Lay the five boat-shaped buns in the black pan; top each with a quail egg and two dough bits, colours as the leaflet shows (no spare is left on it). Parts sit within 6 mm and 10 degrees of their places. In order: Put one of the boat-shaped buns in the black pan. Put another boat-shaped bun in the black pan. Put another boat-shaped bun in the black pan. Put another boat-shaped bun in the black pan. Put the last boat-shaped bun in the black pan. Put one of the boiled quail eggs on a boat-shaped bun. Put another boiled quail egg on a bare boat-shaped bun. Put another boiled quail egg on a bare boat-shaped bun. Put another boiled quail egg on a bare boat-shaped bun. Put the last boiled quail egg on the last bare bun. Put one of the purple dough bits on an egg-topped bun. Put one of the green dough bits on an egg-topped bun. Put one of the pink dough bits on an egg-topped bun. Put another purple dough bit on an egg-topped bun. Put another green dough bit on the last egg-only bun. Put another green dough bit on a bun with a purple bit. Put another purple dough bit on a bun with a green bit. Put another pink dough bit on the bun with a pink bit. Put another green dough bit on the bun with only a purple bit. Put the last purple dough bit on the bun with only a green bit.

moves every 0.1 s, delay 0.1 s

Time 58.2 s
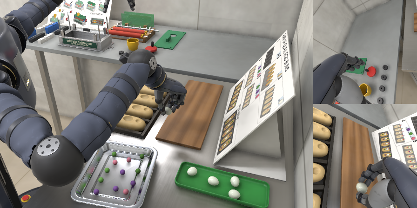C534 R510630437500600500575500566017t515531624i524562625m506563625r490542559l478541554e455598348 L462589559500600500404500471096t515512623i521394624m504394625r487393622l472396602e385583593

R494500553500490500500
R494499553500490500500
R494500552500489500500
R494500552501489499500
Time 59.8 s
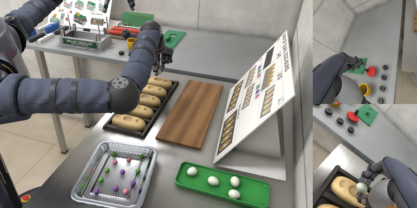C534 R503634506500600500536500593017t515531624i524562625m506563625r490542559l478541554e479600406 L462589559500600500404500471096t515512623i521394624m504394625r487393622l472396602e384583593

R501506499502497503500
R501512498503495506500
R501514498502496506500
R501511499501498503500
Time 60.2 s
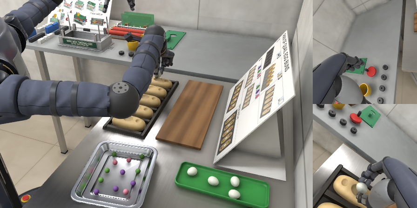C534 R503637506495600503531499595017t515531624i524562625m506563625r490542559l478541554e479603406 L462589559500600500404500471096t515512623i521394624m504394625r487393622l472396602e384583593

R500507500501499501500
hold
hold
hold
Rt499503499
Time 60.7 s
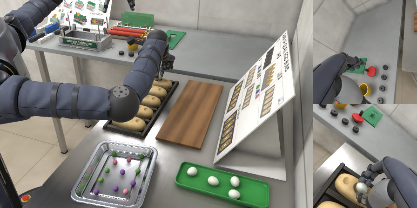C534 R503640506493600504530499595017t515531624i524562625m506563625r490542559l478541554e479605405 L462589559500600500404500471096t515512623i521394624m504394625r487393622l472396602e384583593

Rt500501500i500499500m500499500
Rt500499500i500501500m500501500
Rt500498500i500503500m500502500
Rt500497500i500504500m500504500
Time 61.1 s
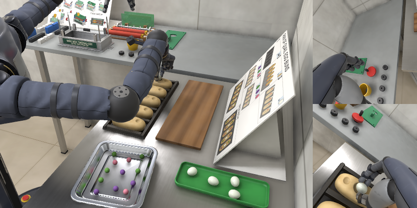C534 R503640506493600504530499595019t515529624i524563625m506564625r490542559l478541554e479605405 L462589559500600500404500471096t515512623i521394624m504394625r487393622l472396602e384583593

Rt500496500i500504500m500504500
Ri500504500m500504500r500500502l500500502
Rr500499504
R500498499t500499500r500499505e501494500
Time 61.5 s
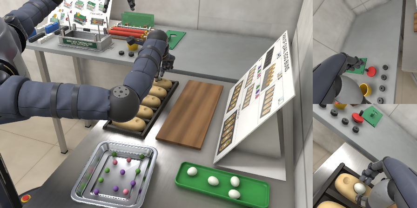C534 R503640506493600504530499595027t515526624i524568625m507568625r490542560l478540555e479605405 L462589559500600500404500471096t515512623i521394624m504394625r487393622l472396602e384583593

R500489497r500498503l500500502
R501479492499499500500t500499500r500500502
R504478478499495500500r500500502l500500502
R508481462500492499500
